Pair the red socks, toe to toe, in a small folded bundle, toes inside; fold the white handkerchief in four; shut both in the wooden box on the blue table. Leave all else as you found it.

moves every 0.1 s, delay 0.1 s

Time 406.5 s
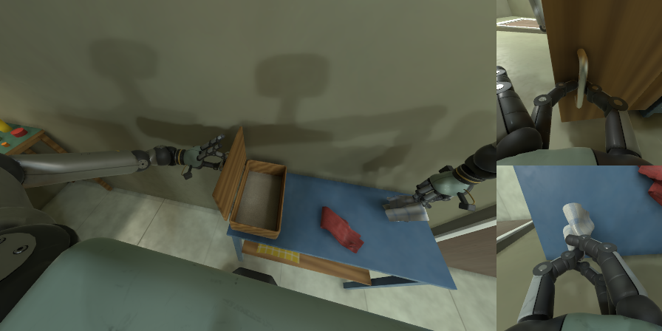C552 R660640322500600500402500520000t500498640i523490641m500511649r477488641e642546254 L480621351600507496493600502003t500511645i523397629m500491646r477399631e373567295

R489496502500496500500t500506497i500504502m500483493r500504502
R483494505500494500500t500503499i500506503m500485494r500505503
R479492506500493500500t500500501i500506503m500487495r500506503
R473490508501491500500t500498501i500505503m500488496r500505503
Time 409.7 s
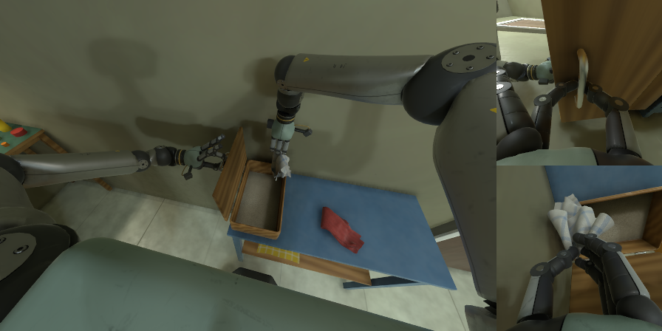C552 R529623368500600500474500403000t500490644i523500646m500507648r477498646e567530307 L480622351600507496493600502003t500511645i523397629m500491646r477399631e373567295

R488499503501496501500
hold
R500499499
hold
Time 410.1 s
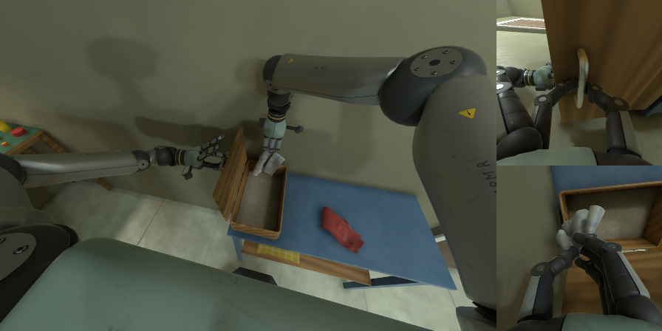C552 R524623370500600500479500402000t500490645i523500646m500507648r477498646e564531307 L480622351600507496493600502003t500511645i523397629m500491646r477399631e373567295

hold
R500499498
hold
R502499497
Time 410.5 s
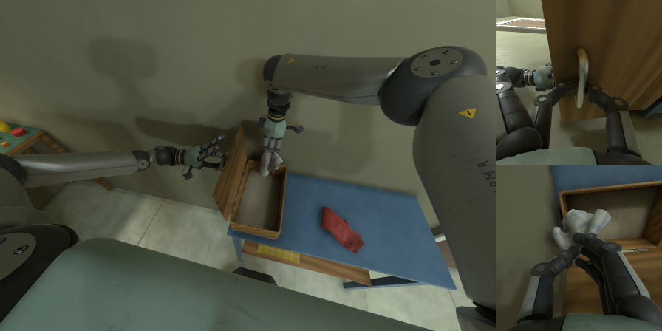C552 R524623370500600501479500402000t500490645i523500646m500507648r477498646e563531307 L480622351600507496493600502003t500511645i523397629m500491646r477399631e373567295

R503499497
hold
R501499498499500499500
hold
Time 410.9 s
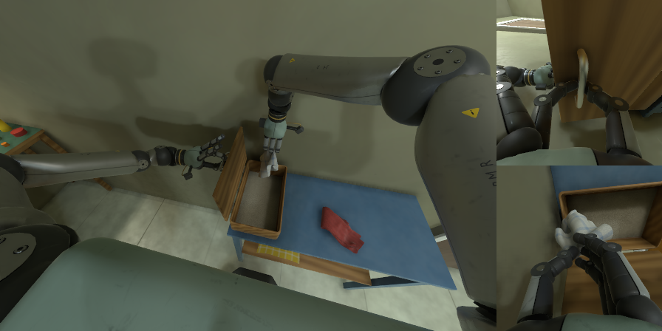C552 R525623369500600500479500402000t500490645i523500646m500507648r477498646e563531307 L480622351600507496493600502003t500511645i523397629m500491646r477399631e373567295

R500500498500500500500
hold
R502499498
hold
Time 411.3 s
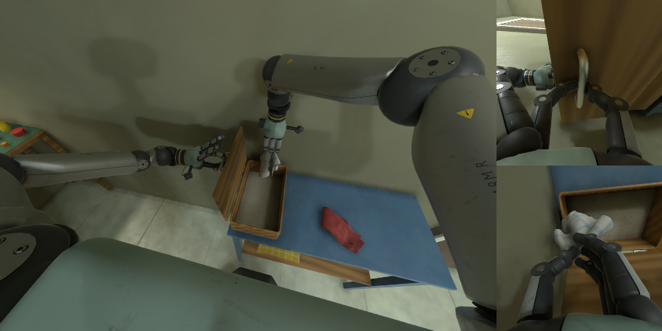C552 R525623369500600500479500402000t500490645i523500646m500507648r477498646e563531307 L480622351600507496493600502003t500511645i523397629m500491646r477399631e373567295

hold
hold
hold
hold
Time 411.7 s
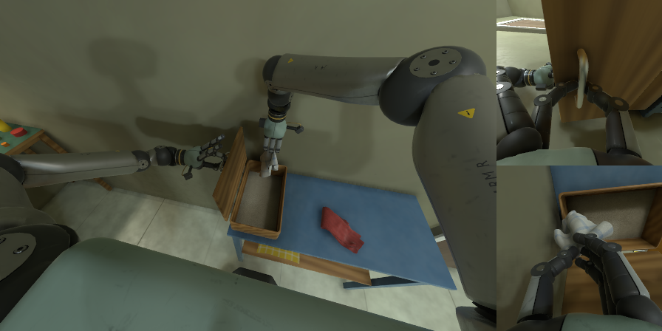C552 R525623369500600500479500402000t500490645i523500646m500507648r477498646e563531307 L480622351600507496493600502003t500511645i523397629m500491646r477399631e373567295

hold
hold
hold
hold
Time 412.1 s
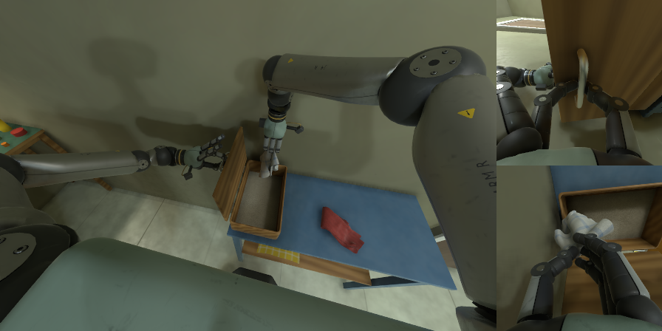C552 R525623369500600500479500402000t500490645i523500646m500507648r477498646e563531307 L480622351600507496493600502003t500511645i523397629m500491646r477399631e373567295

hold
hold
hold
hold
